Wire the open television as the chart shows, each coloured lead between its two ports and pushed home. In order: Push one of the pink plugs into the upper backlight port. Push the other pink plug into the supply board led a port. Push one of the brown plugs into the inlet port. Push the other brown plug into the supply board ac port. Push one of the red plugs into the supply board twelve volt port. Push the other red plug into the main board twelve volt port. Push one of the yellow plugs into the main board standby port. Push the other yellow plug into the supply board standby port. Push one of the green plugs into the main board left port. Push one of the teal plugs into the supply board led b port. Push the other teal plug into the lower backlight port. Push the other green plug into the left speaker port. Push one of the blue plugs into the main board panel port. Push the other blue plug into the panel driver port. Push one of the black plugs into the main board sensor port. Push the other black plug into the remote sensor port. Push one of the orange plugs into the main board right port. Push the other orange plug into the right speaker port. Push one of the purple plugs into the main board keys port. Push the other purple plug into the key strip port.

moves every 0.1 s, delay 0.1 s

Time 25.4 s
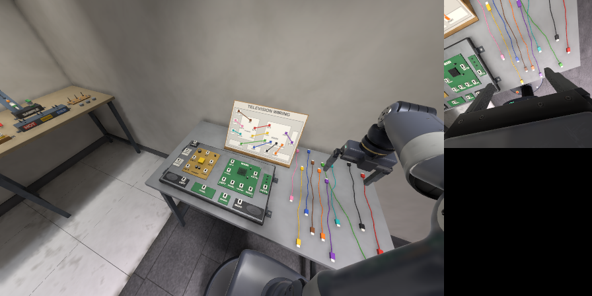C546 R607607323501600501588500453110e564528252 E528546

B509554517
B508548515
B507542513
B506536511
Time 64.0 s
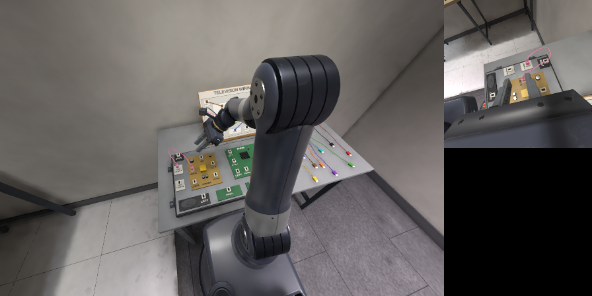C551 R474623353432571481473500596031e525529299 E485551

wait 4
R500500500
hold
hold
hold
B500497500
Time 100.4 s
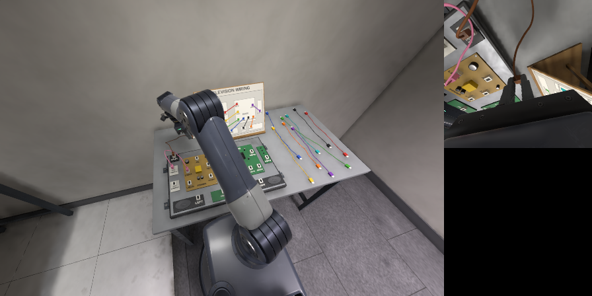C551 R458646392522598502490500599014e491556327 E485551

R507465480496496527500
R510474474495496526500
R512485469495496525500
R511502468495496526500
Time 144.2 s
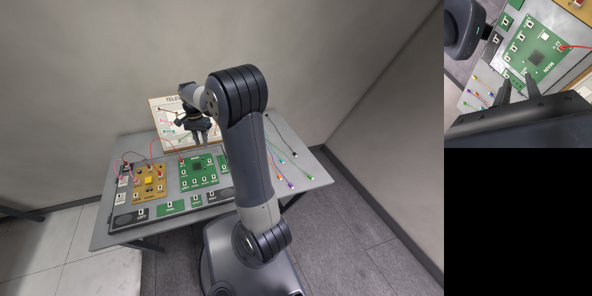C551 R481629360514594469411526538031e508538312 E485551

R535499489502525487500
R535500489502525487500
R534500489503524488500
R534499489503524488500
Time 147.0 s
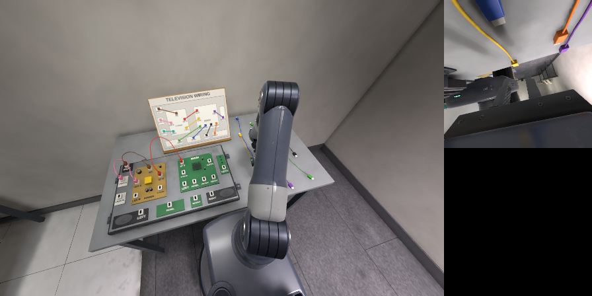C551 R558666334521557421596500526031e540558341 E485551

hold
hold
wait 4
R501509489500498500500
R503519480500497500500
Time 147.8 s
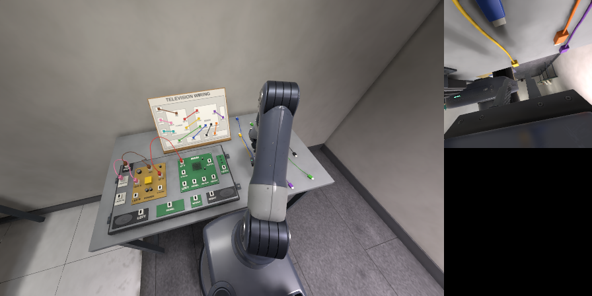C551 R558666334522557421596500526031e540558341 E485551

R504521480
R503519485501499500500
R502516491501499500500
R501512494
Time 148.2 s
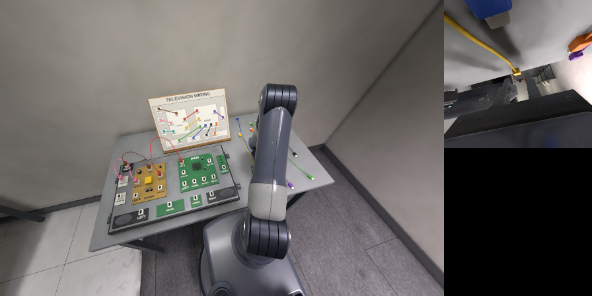C551 R559675327524558422596500529031e541562343 E485551

R501506498
hold
hold
R500500500500500500468
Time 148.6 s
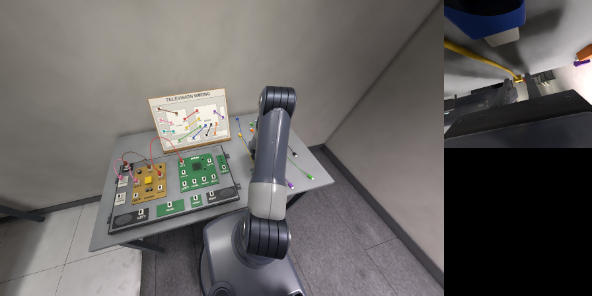C551 R559678325524558422595500530031e542564345 E485551

hold
hold
hold
hold
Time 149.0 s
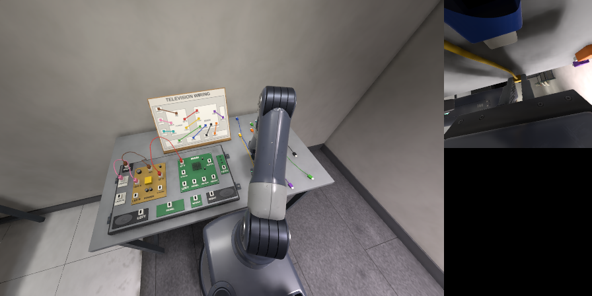C551 R559678326525557422595500530015e541564345 E485551

hold
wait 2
R499488499
R498473499501499500500
R495457500504496501500
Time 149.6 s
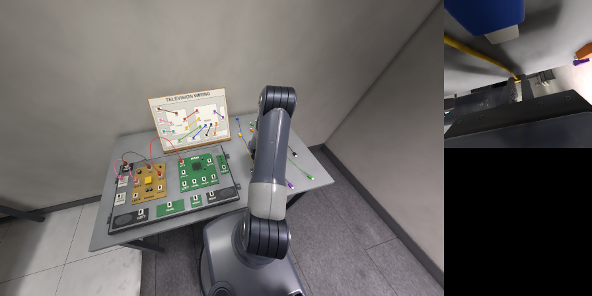C551 R559676325524557422595500530014e541563344 E485551

R491448502507493503500
R486448508510489505500
R483455517514485507500
R480469531516482509500
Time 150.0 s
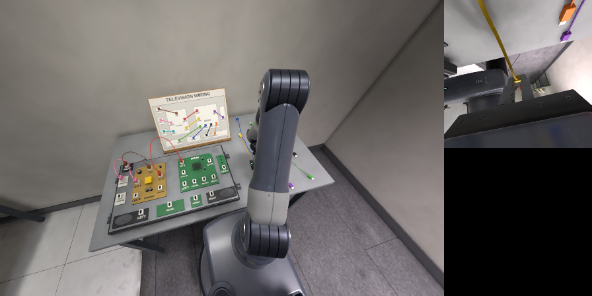C551 R555655328530567432592500540014e535543326 E485551

R476483540516481510500
R466494535515481512500
R455499523516481513500
R450500504515481515500
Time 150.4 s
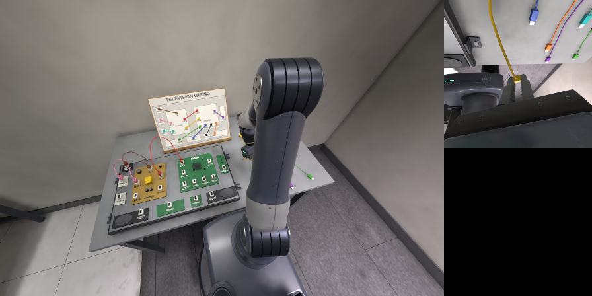C551 R544646342534585459576501565014e528533310 E485551

R449500488513481516500
R449501479512481517500
R450501475511481518500
R450501474509481519500
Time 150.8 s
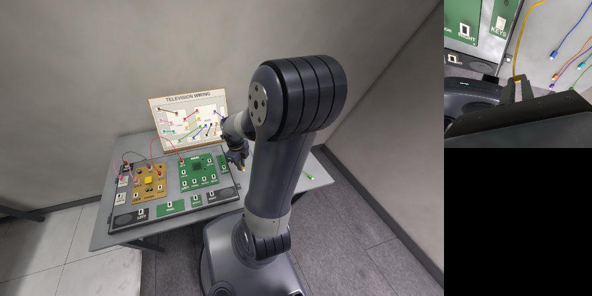C551 R521646340521597487554500584014e524527293 E485551

R450501475507481520500
R449500479506481520500
R447500485505481520500
R445501495503481521500
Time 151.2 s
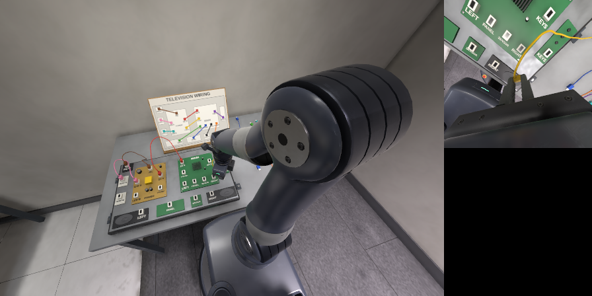C551 R498646330494600502527499596014e527525278 E485551

R446501506501481521500
R449500517500481521500
R452500525499482521500
R453501531498484519500
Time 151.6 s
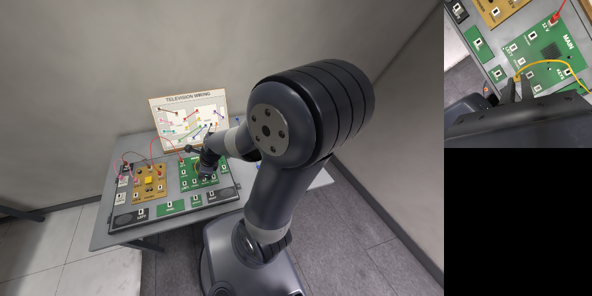C551 R475646332465594499497500600014e522526286 E485551

R454503534498486516500
R464512527498491511500
R476522517498496506500
R489521508
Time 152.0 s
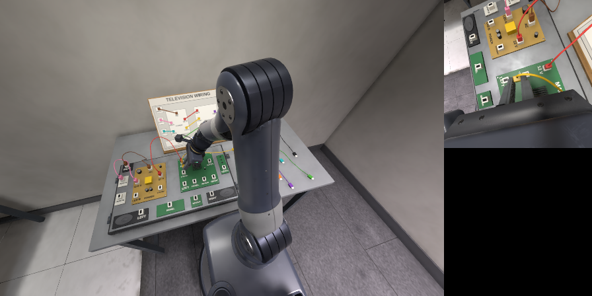C551 R456648344446583487476500597014e512533305 E485551

R498515503500500501500
R501507500
hold
hold
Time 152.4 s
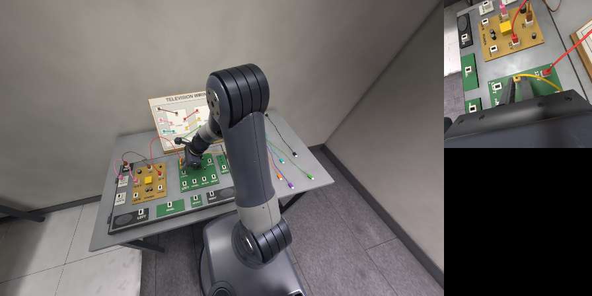C551 R453655346444582486475500597014e508538312 E485551

hold
hold
hold
R502504500
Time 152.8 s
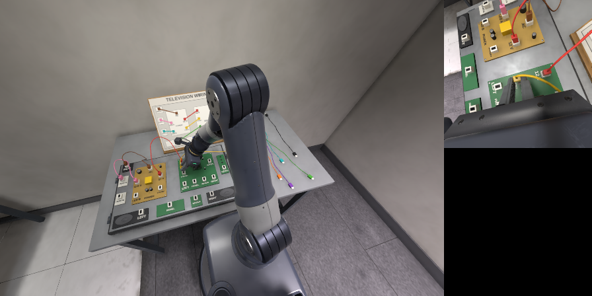C551 R453655346444582486475500597014e508538312 E485551

R503508501
R502509501
R501508500
R501508499
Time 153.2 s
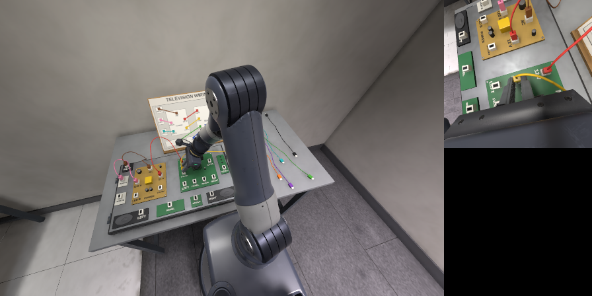C551 R453658347444582486475500597014e507539315 E485551

R501508499
hold
R501505499
hold
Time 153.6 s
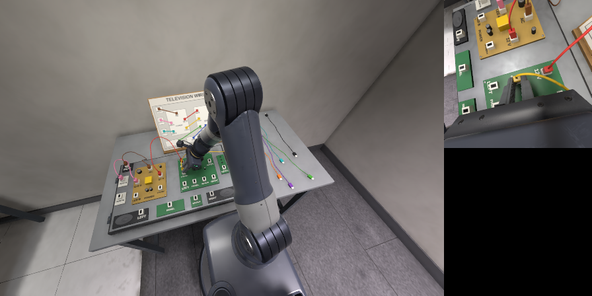C551 R453660347444581486475500597014e507540317 E485551

hold
R500508499
R499511499
R498512498
R498511498
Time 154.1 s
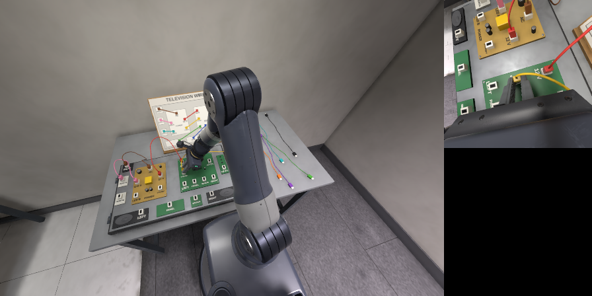C551 R453661347444581486475500597015e506541318 E485551

hold
R498510499
R500505499
R501499499
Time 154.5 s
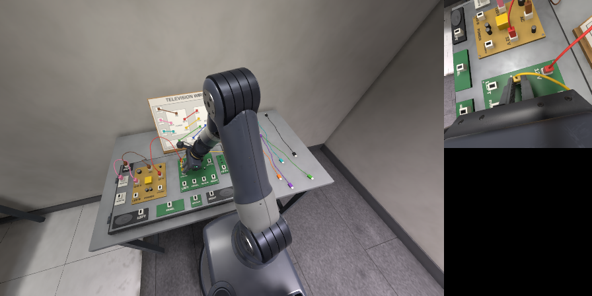C551 R452662347443581486475499597014e506541318 E485551

R501498499
hold
hold
R501498499500500500512
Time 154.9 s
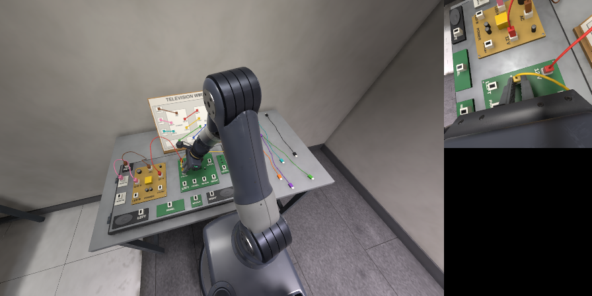C551 R453661347445582486475500597014e506541317 E485551

hold
hold
hold
R504493501
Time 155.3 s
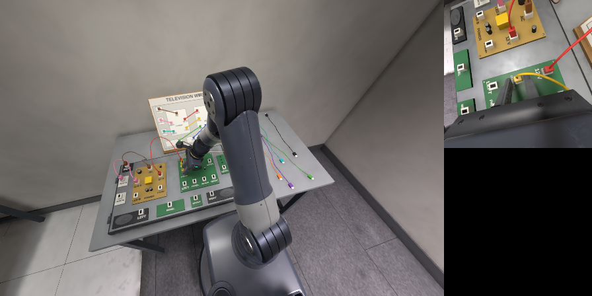C551 R453661347445582486475500597026e506541316 E485551

R511482502
R517471504501498495505
R522462506503496487500
R526467511506496479500
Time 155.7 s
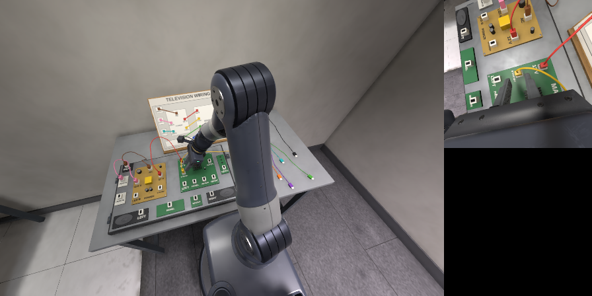C551 R458652348450585486473500596031e510536311 E485551

R530482518508495475500
R531494524509494473500
R531498526510494472500
R531499525511494472500
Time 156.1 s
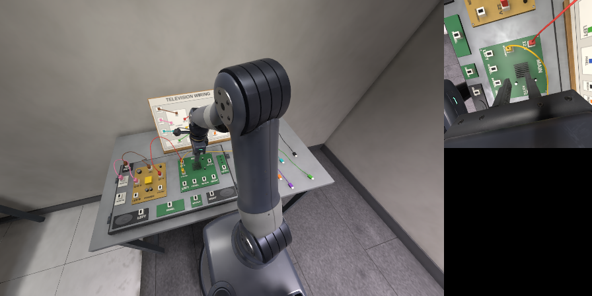C551 R471644356485599495466500594031e512532303 E485551

R532500525511494473500
R532500525512494473500
R532500525512494473500
R531501525513494474500
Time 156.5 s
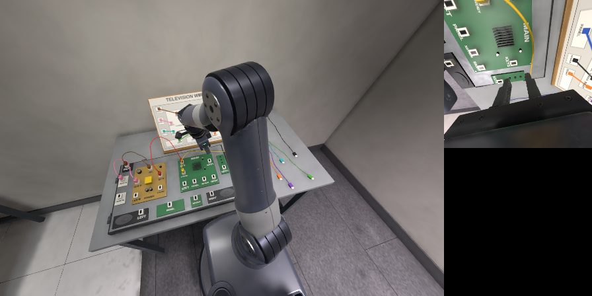C551 R485644367525596512458500591031e508534305 E485551

R531502525514494474500
R531504524514494474500
R531508524514494474500
R526518521513495478500
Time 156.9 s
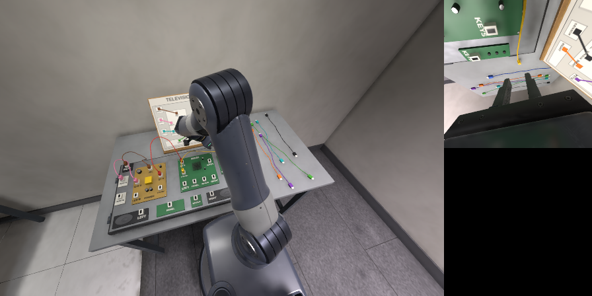C551 R498645378557576533451500587031e501539311 E485551

R519531515510496484500
R512532508506497490500
R508523504
R505512502
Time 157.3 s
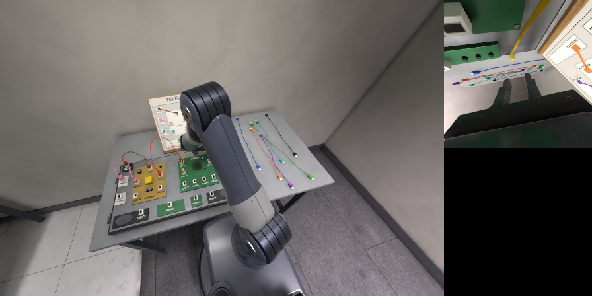C551 R506657384569557544446500584031e492551322 E485551

hold
hold
hold
R514501505498504503500
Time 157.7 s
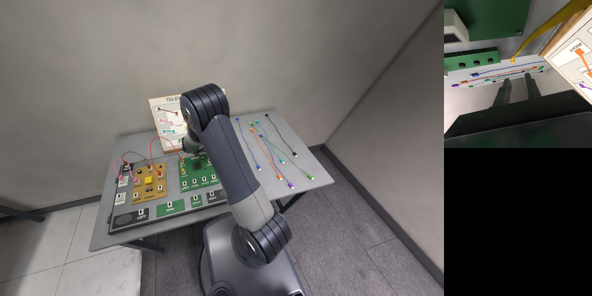C551 R506659385569557544446500584031e492553324 E485551

R528503512497509506500
R534509515496513508500
R532517513495515510500
R520525508496514510500
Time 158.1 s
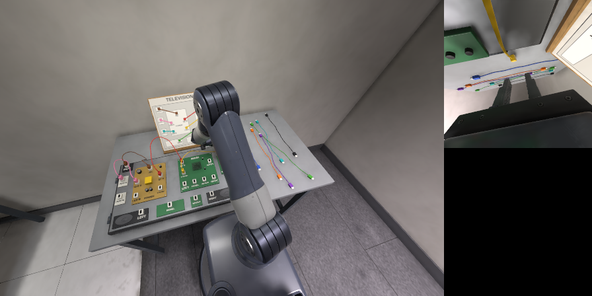C551 R517662390569566530460500592031e498553329 E485551

R507530502497512509500
R501527499498507506500
R500521499499503502500
R500515499
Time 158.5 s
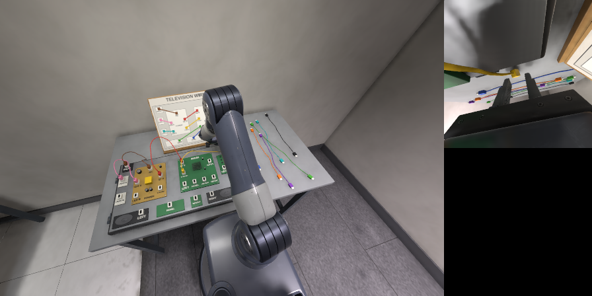C551 R521674391565574518473500596031e502560337 E485551

R501511499501500500468
R501505499
hold
R501501499500500500500
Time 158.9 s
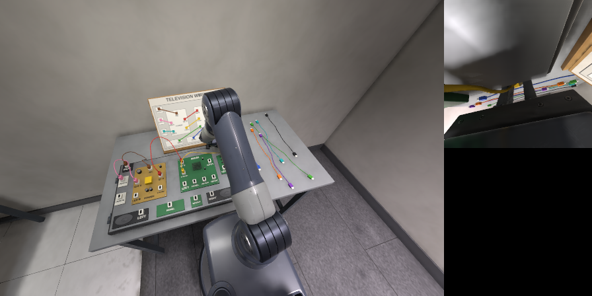C551 R521678391564574518474500597016e501563339 E485551

hold
hold
hold
hold
R500488499
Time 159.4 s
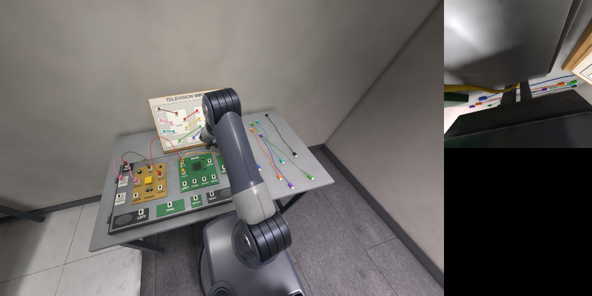C551 R521678391564575517474500597010e501563339 E485551

R499473498500500500500
R496457496500503502500
R492446493499506504500
R490442492498510507500
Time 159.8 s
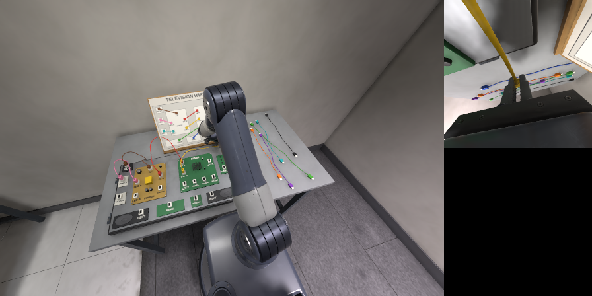C551 R519664390563576515477499597010e503556334 E485551

R489442491498514510500
R488445490499517512500
R484446488499519513500
R476451482500520514500
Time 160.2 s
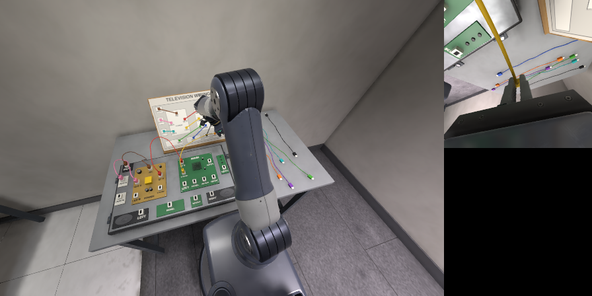C551 R513639386552585501499499600010e509543322 E485551

R468458476501520514500
R460470470502519514500
R454481467504520514500
R451492465505520514500
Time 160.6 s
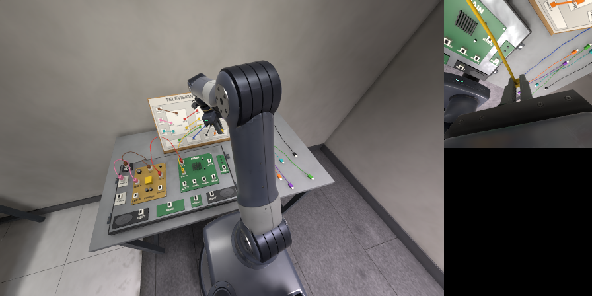C551 R498623375531595491528499596010e512536311 E485551

R449498464506520514500
R450500464506520513500
R451501464507520512500
R451501465509520512500
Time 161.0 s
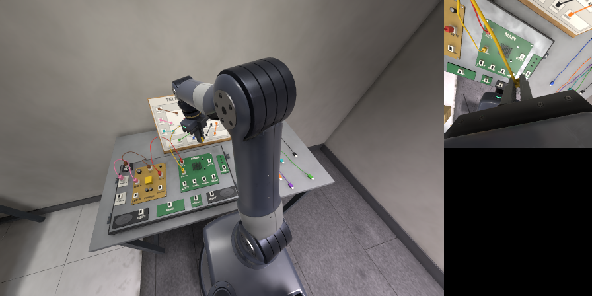C551 R476621360510599494555499583010e513531299 E485551

R450501465509520511500
R451501465510519510500
R453503466511519509500
R454507467511519509500
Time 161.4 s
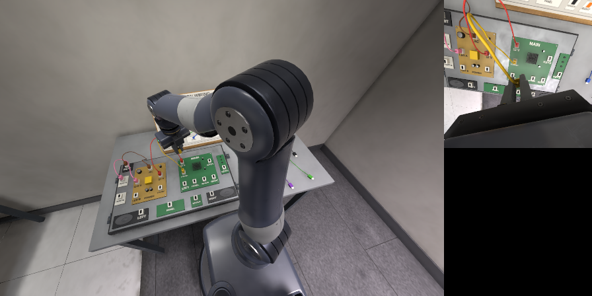C551 R454621344494599509577499563010e513528288 E485551

R456512469511518508500
R461522473512517507500
R468532477511516506500
R477544484510514504500
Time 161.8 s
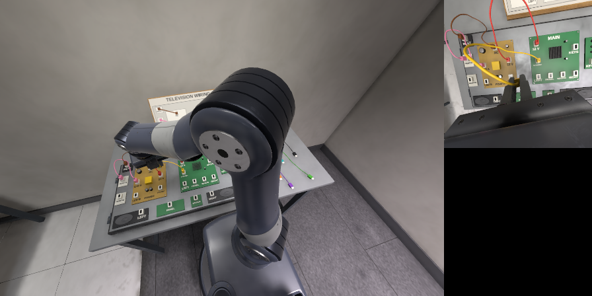C551 R435629332489595528592499540010e508528283 E485551

R485551490508511503500
R491551493505507503500
R495543495503504502500
R498529497
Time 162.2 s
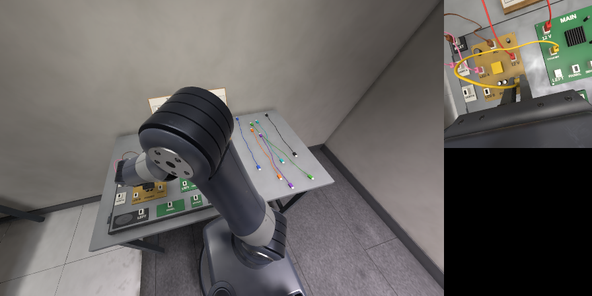C551 R429650327490592539597500526010e492534285 E485551

R500516499
R501507500
hold
hold
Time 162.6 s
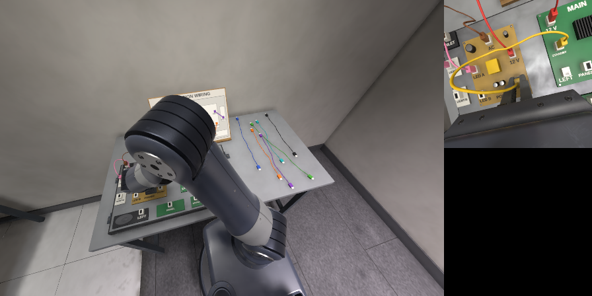C551 R428657327490591539597500525010e485538286 E485551

hold
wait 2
R502499501
hold
hold
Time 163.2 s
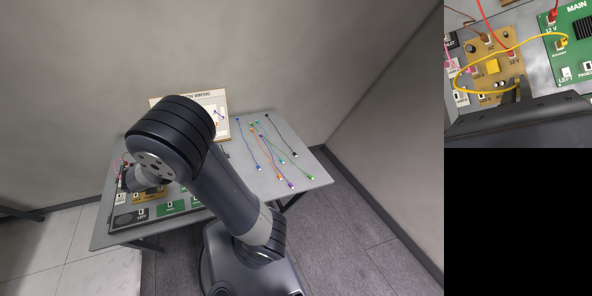C551 R428657327490591539597500525010e485538286 E485551

hold
R500503500
R499508500
R499509500
R500507500
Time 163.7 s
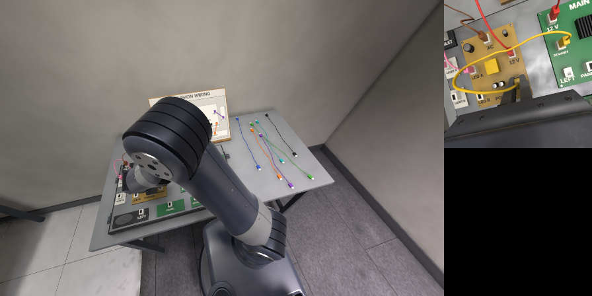C551 R428659327490591539597500525010e484539287 E485551

R501507500
R501508500
R502506500
hold
